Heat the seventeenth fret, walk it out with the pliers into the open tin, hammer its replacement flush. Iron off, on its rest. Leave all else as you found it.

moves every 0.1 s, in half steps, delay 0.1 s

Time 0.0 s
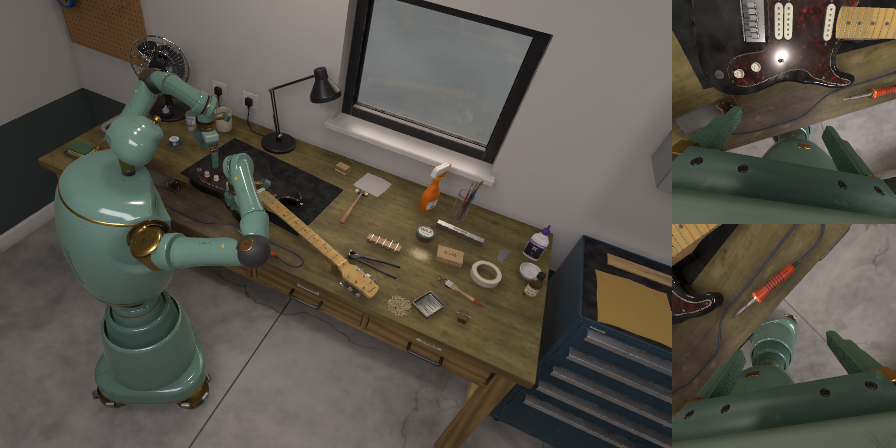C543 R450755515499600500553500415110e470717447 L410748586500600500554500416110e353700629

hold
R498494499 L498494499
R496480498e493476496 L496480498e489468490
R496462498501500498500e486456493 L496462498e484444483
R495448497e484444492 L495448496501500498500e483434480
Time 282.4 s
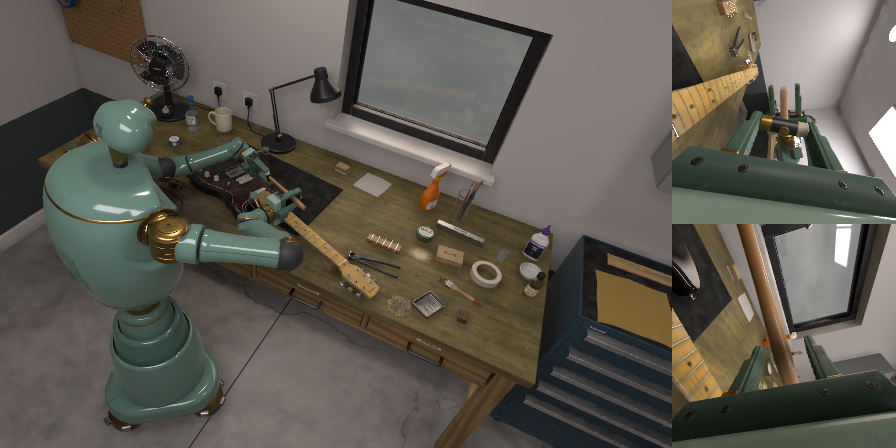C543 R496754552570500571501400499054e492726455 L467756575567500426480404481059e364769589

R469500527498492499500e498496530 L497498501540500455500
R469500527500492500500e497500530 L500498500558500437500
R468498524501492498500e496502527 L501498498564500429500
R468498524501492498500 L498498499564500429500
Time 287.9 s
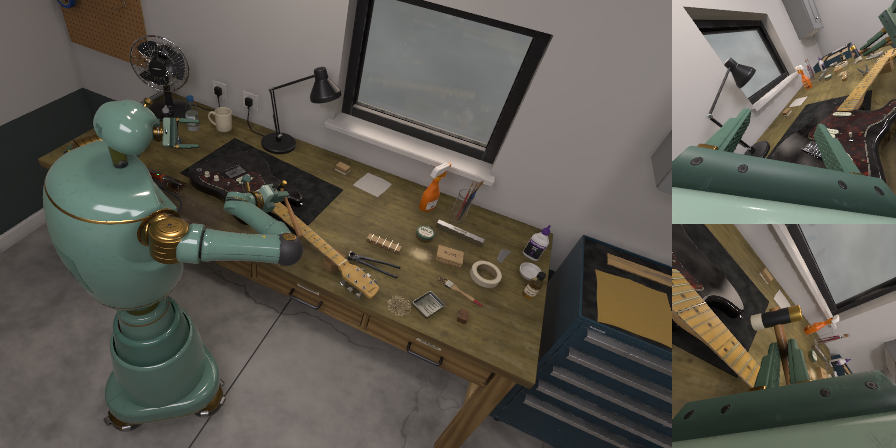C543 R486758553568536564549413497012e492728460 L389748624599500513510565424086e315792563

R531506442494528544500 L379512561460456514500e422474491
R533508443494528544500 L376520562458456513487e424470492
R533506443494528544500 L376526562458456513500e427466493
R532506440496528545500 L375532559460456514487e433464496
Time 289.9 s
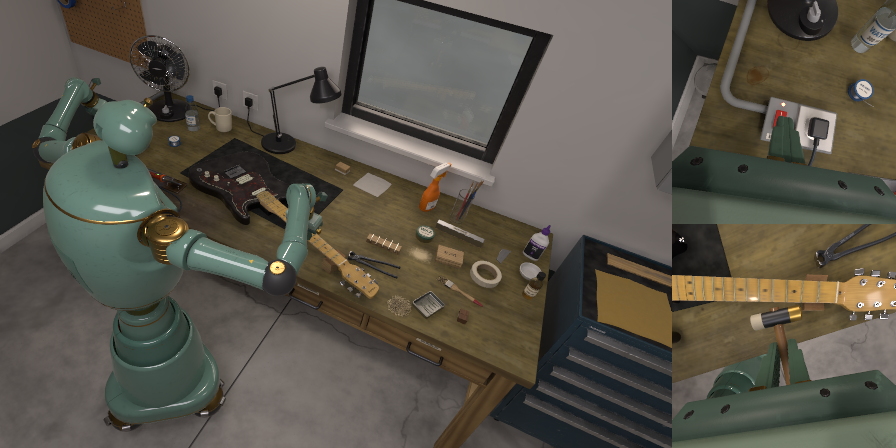C543 R506761510513597522586500448012e488717427 L285771671521585549592500460000e270750577

L499584497
L499560497
L499532497
hold
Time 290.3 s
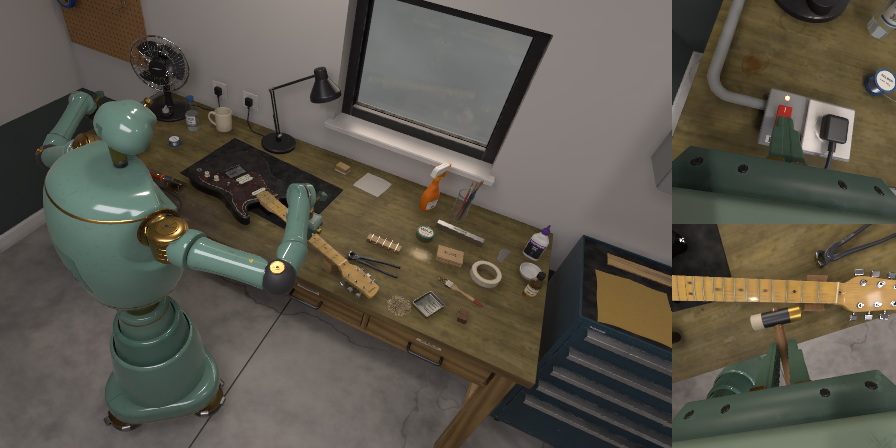C543 R506761510513597522586500448012e488717427 L285787671521585549592500460000e272757574

L500500500
hold
hold
hold
L500498500
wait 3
L500502500
L500506500
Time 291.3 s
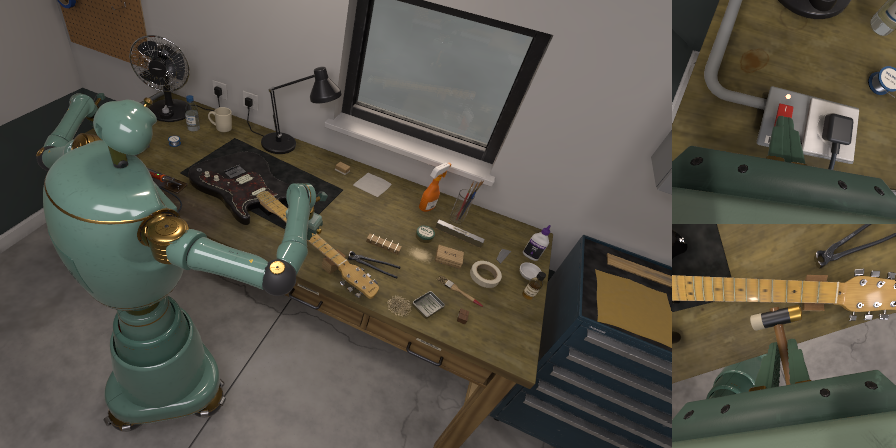C543 R506761510513597522586500448012e488717427 L285788671521585549592500461000e272757574

L500510500
L498512499
L498512499
L498510499
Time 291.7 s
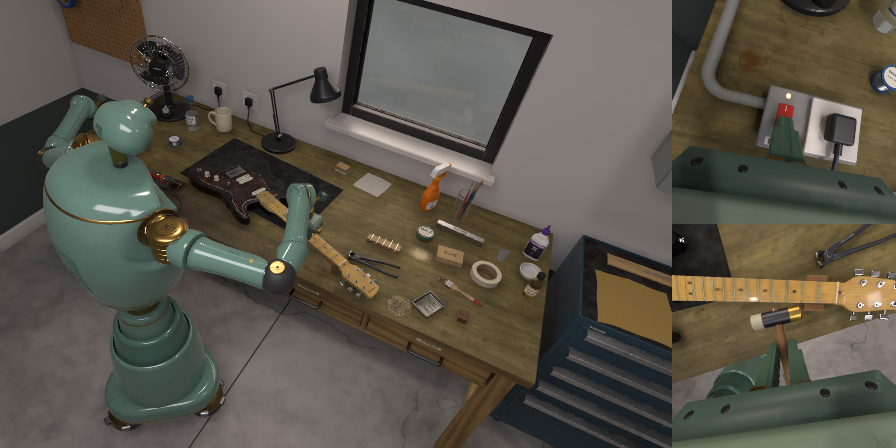C543 R506761510513597522586500448012e488717427 L285790671521585549592500460000e272758573

L500510500
L500512500
L500514500
L500512500
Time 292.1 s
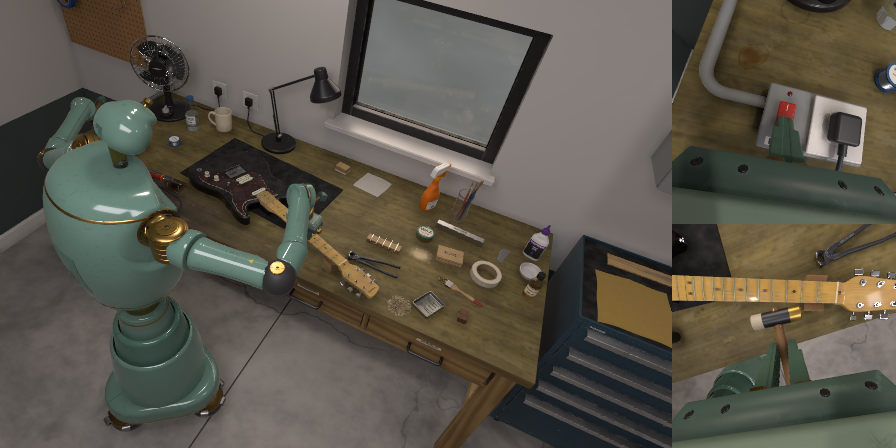C543 R506761510513597522586500448012e488717427 L285792671521585549592500461000e273759573

L500500500
hold
hold
hold
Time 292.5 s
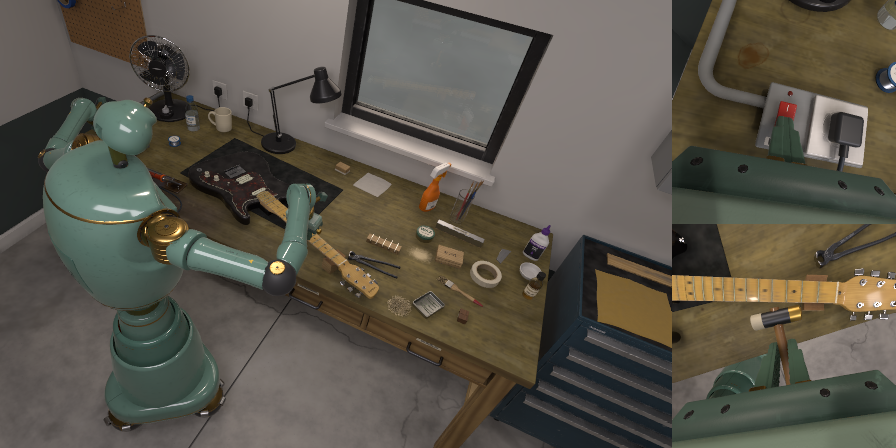C543 R506761510513597522586500448012e488717427 L285793671521585549592500461000e273759573

hold
hold
L500494500
L500466500
L500440500
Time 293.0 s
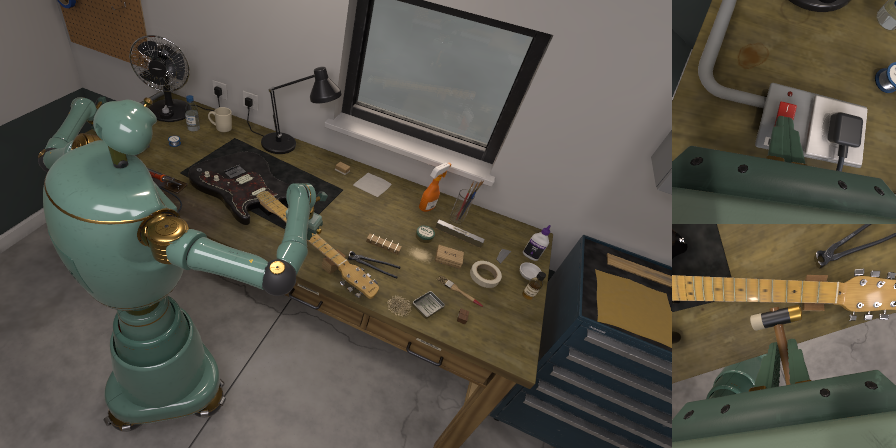C543 R506761510513597522586500448012e488717427 L285792671521585549592500461000e273759573

L500452500
L500482500
hold
hold
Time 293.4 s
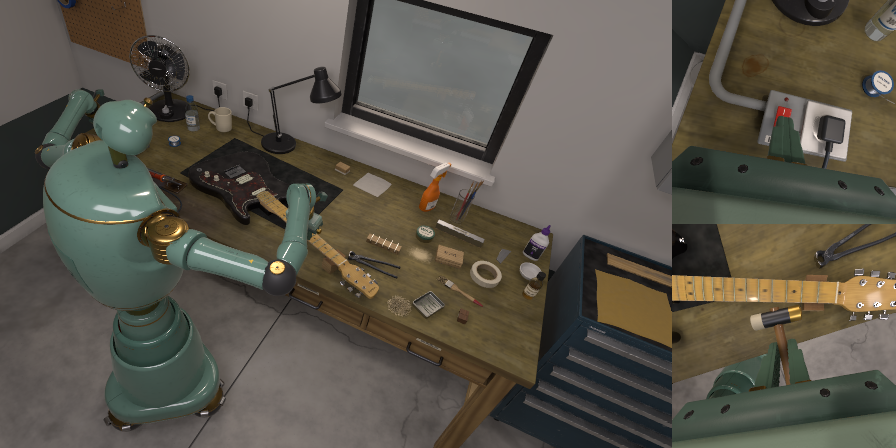C543 R506761510513597522586500448012e488717427 L285784671521585549592500461000e271755574

R538504490500520500500 L501454498
R578512478500542500500 L504414495497500501510
R596516473501550498500 L522410482494500504508
R596516473499550497500 L543432467488500505506
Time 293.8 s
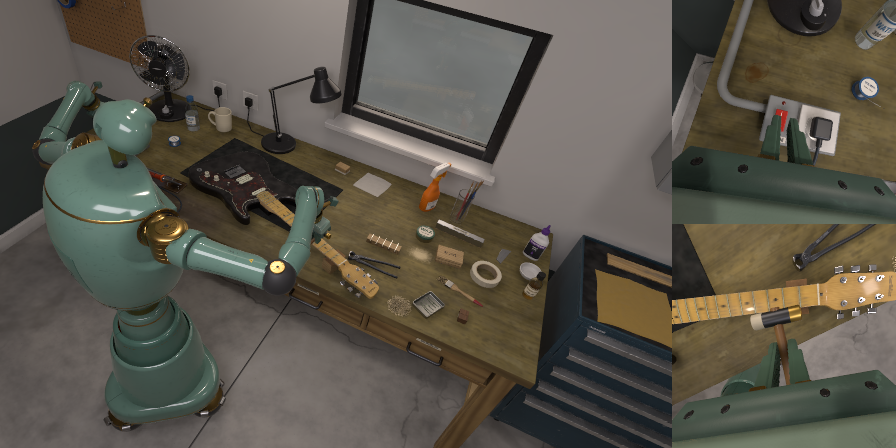C543 R516763507516597519574501433012e488717427 L286773671520585548592500461007e270751576

R594514472499550497500 L564454451483500507500
R593514474499550497500 L581472439478502509521
R594514472500550496500 L592480431473502509500
R594514472500550496500 L595482429473500509532
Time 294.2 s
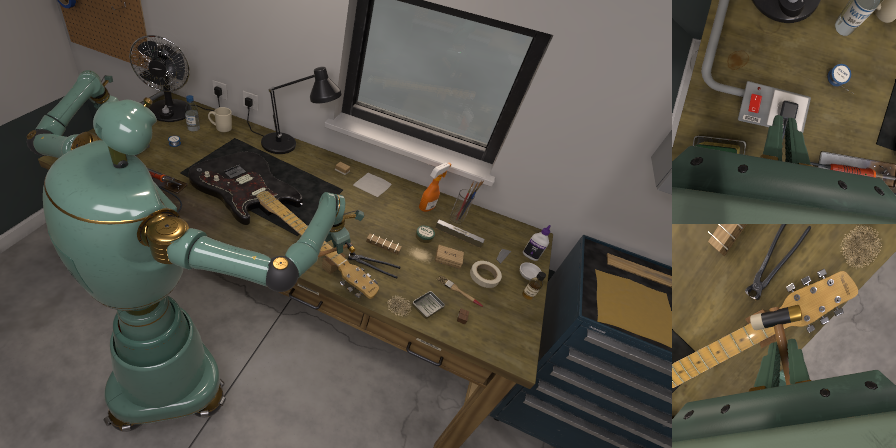C543 R536767502522597511545500411012e490718431 L301764660515592537592501460006e267743578

R596514473499550497500 L597484425473500509500
R587512476501546498500 L597484425472502511511e518456545
R555506483501530498500 L597484425471502510500e529456554
L596482427473500509511e536450558
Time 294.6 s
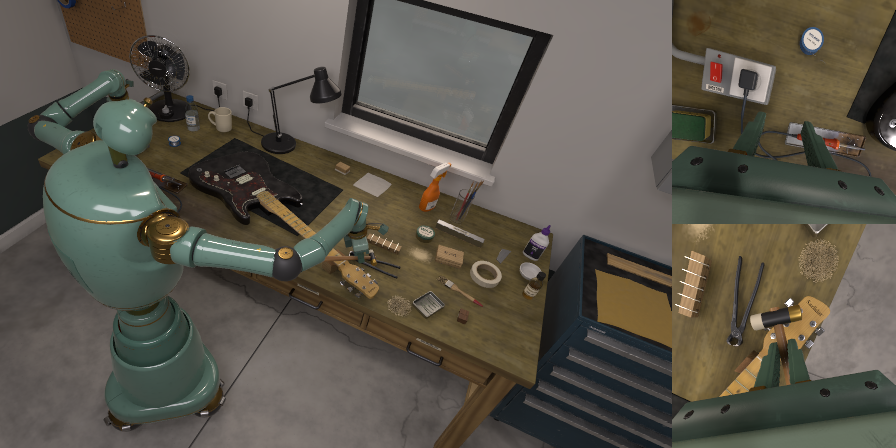C543 R555770496524597503512500401012e492719440 L321760644508598519592501460049e268732584

R501496498499502497500 L595482424473500509500e542448559
L588482430473500509500e548450557
R500498500 L555488456481500506500
hold
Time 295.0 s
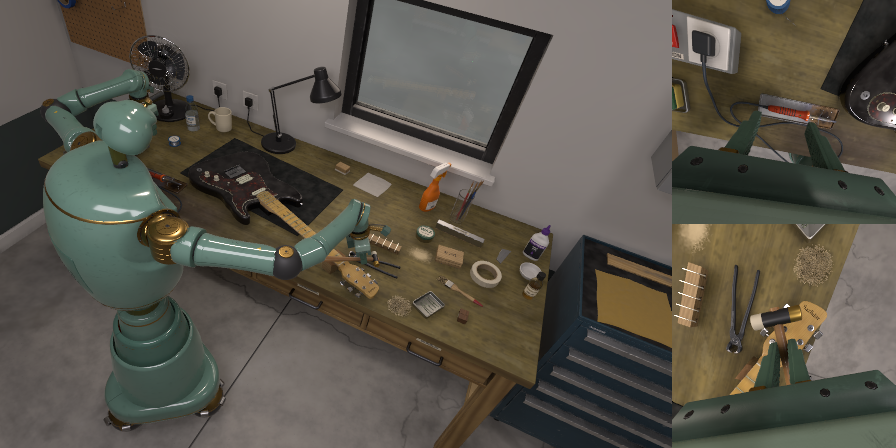C543 R556770496525597503510500401012e492719442 L340757630500600502592500460060e276722596

hold
hold
hold
hold
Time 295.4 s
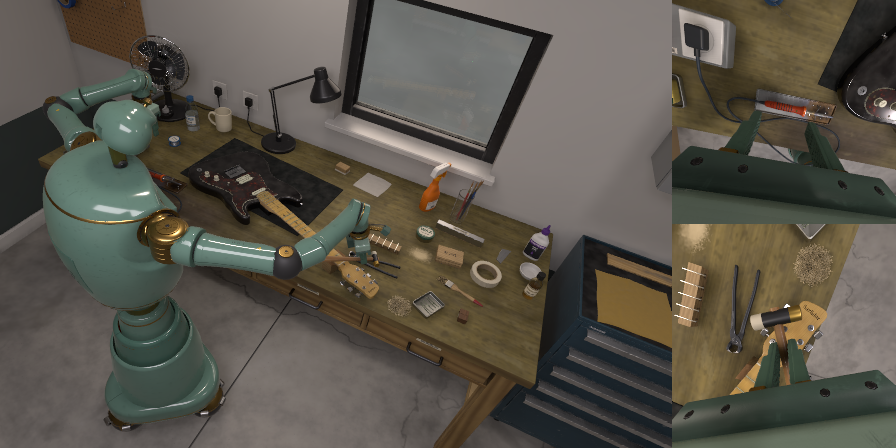C543 R556770496525597503510500401012e492719442 L341756629500600500592500460060e278720598

hold
R500498500
hold
hold
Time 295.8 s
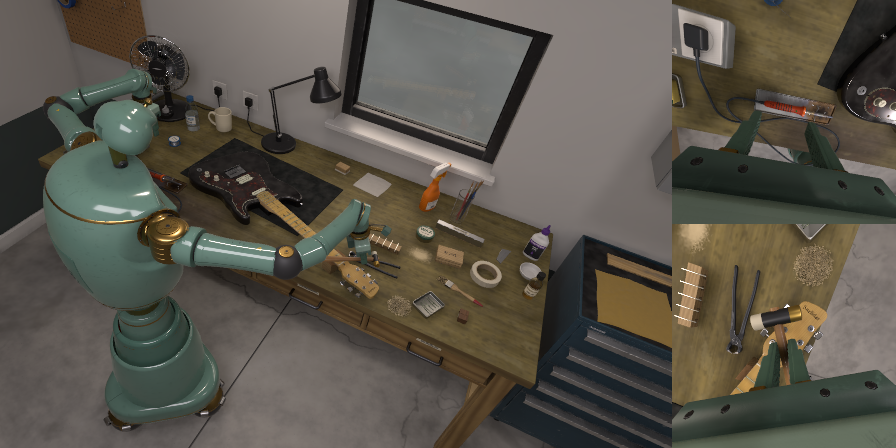C543 R556770496525597503510500401012e492719442 L341756629500600500592500460060e278720598

hold
B500499502
B500495507
B499489514
L502498496 B499483521
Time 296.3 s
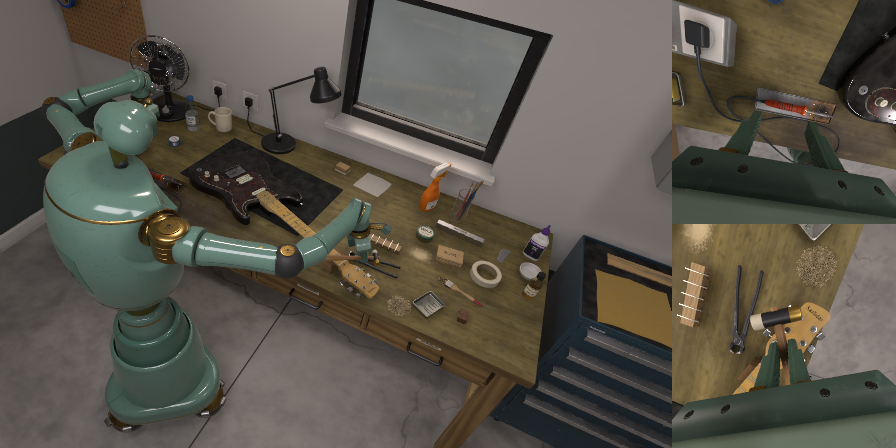C543 R556770498525597503512500401012e493719443 L340757628500600499592500462060e278721596

B498477529
B498471536
B498466543
B499461548
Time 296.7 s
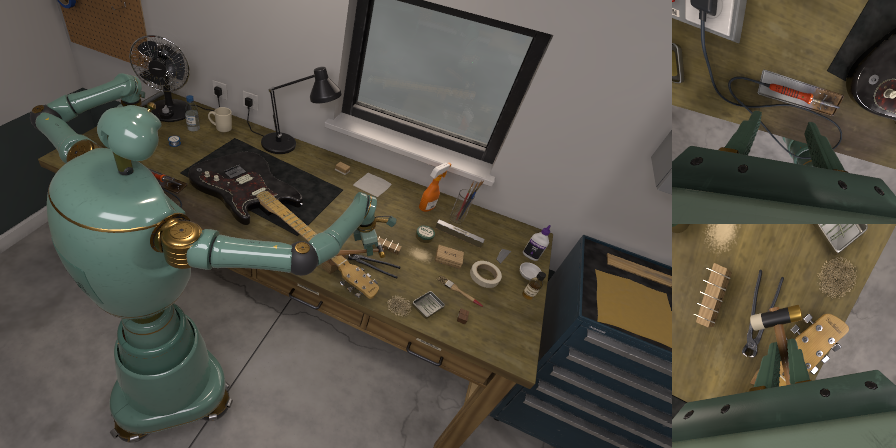C543 R562770508525597505521500402012e502719446 L334756617500600500595500470060e275720582

B499456554
B498453559
B498451563
B499446568
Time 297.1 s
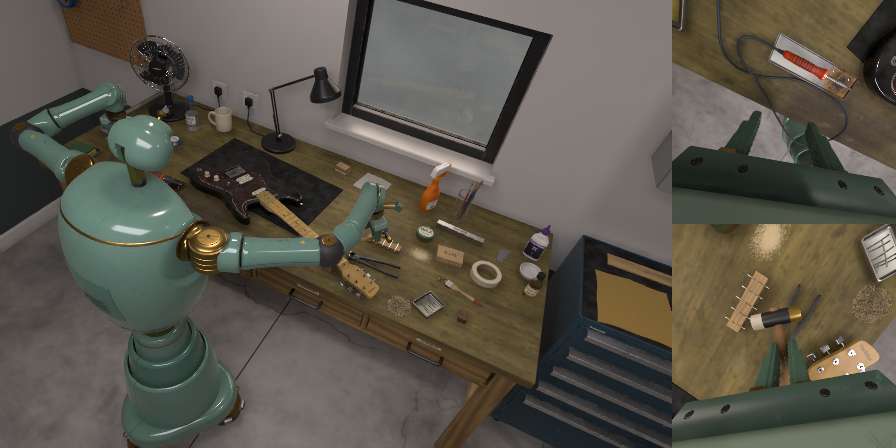C543 R569770526523597509537500407012e519719455 L326756596500600500599500486060e274721554

B499444570
B499443571
B499442573
B499442573
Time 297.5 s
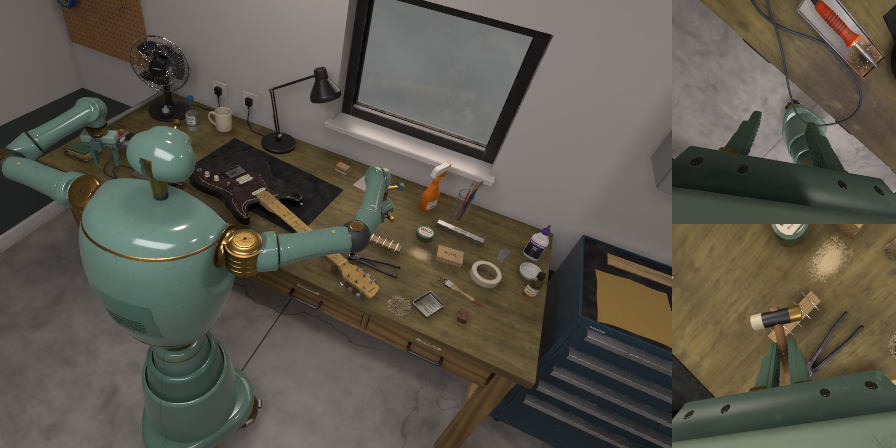C543 R573770551521597514555500417012e539719471 L321756569500600500600500507060e278721518

B498442573
B498444570
B499445568
B499446567
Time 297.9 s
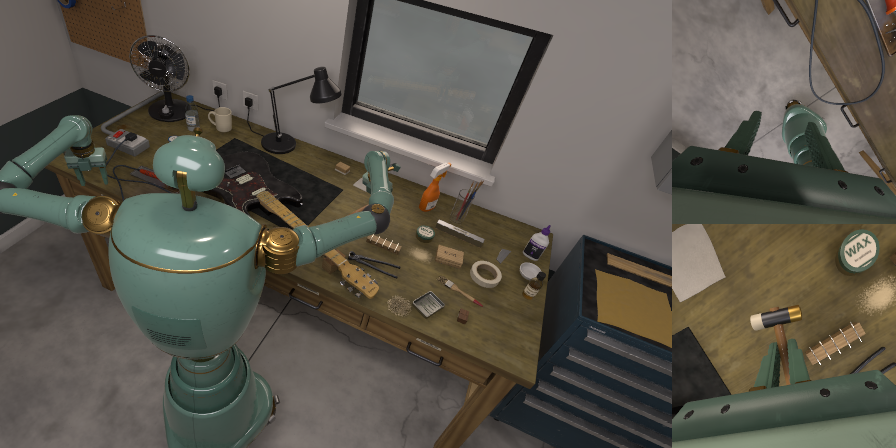C543 R571770577518597518572500430012e555719492 L321756541501600500596500528060e291721481

B499451562
B498454557
B498457554
B499463547
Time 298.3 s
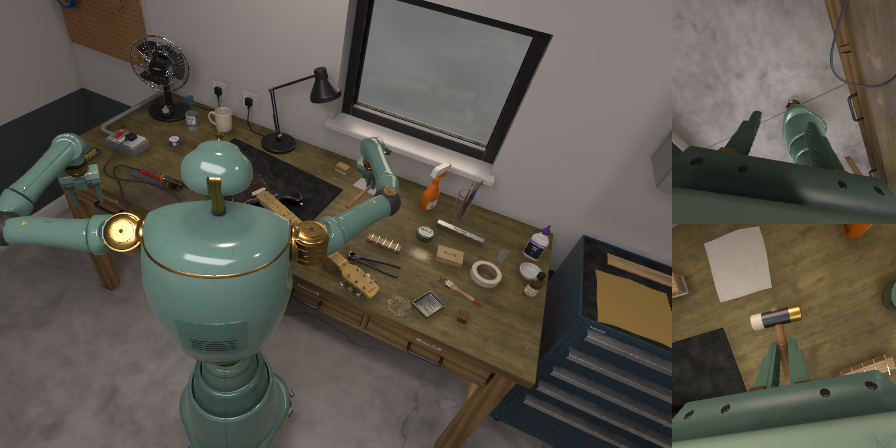C543 R566770598514597521583500444012e566719512 L327756518501600500589500545060e308721452

B499467541
B498473534
B498478528
B499484520
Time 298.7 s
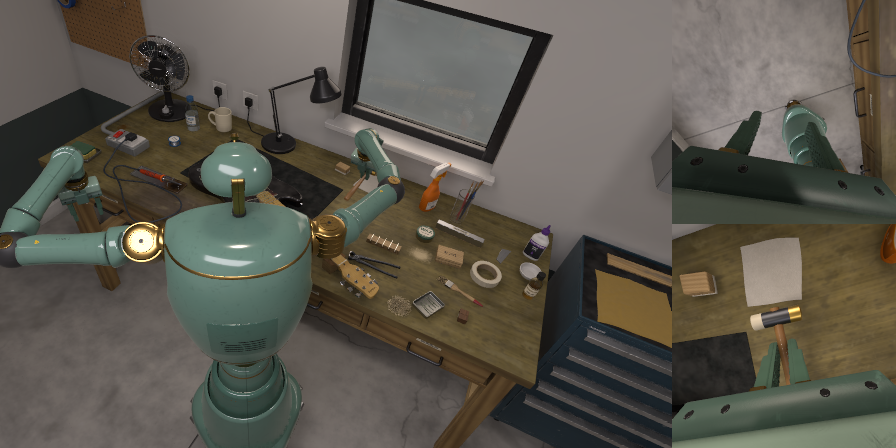C543 R560770612511597522589500454012e570719527 L332756504500600500583500555060e323721435

B500490513
B500496505
hold
hold
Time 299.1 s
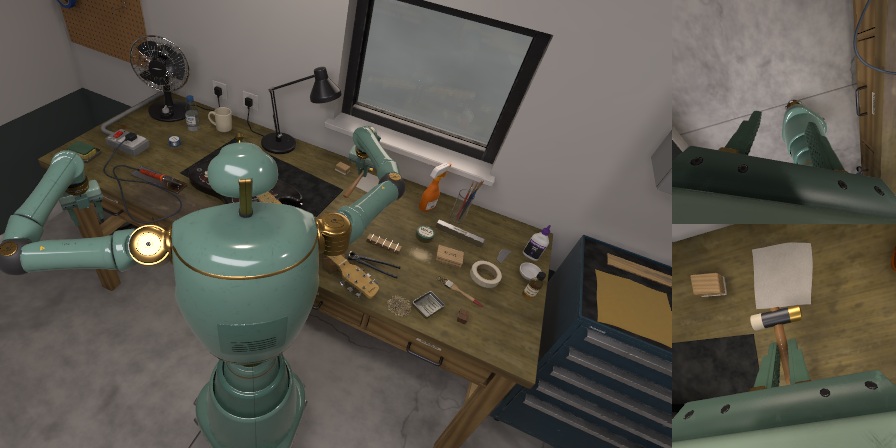C543 R559770615511597523590500457012e572719532 L334756500500600500581500558060e328721430

hold
hold
hold
hold
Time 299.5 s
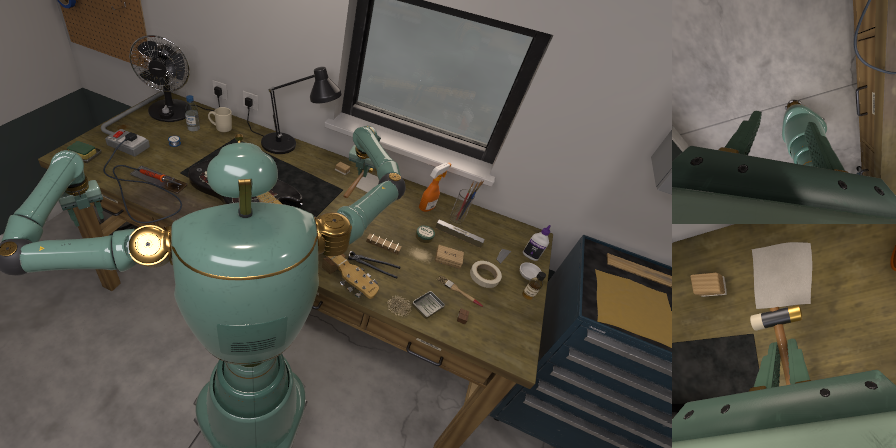C543 R559770615511597523590500457012e572719532 L334756500500600500582500558060e328720430

hold
R499534497
R498570495
R499588493
R499582493
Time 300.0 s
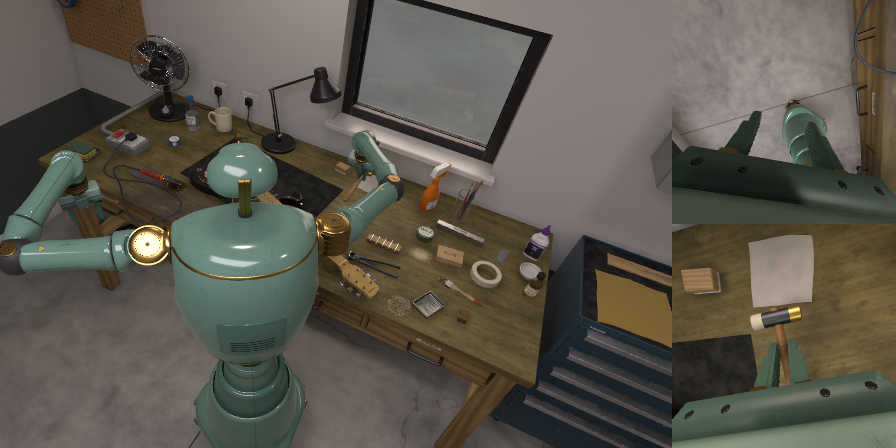C543 R558778614511597523590500457012e572722532 L334756500500600500582500558060e328720430

R500574496
R500566496
R499554497503498499500
R499542497
